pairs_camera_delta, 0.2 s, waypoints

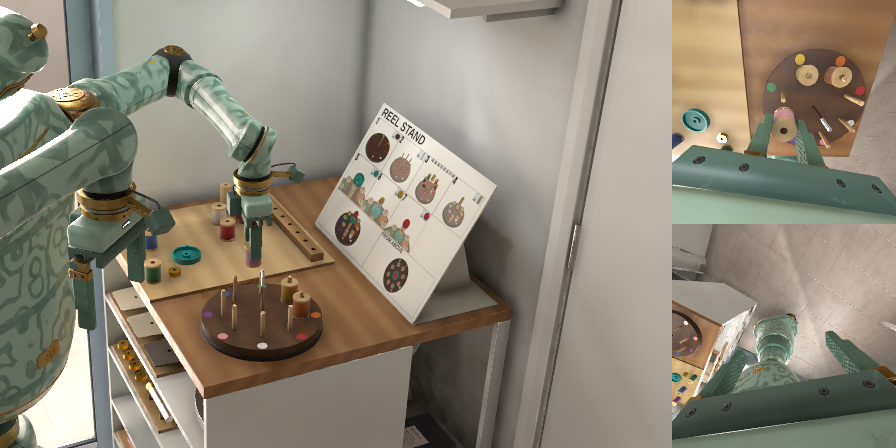R -281 89 1324, -5 88 47, -33 43 -84, 110. L -151 44 1922, -4 88 48, 27 47 -84, 31. Base. Camera 1086, 5 -88 -47

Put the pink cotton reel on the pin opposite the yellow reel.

R: rotation rx=+0.1 ry=+0.0 rz=+0.0 | L: position x=-12 y=+17 z=-52 rotation rx=-0.4 ry=-0.1 rz=+0.2 grip=-31 | base forward=+0 left=+0 turn_left=+0.0
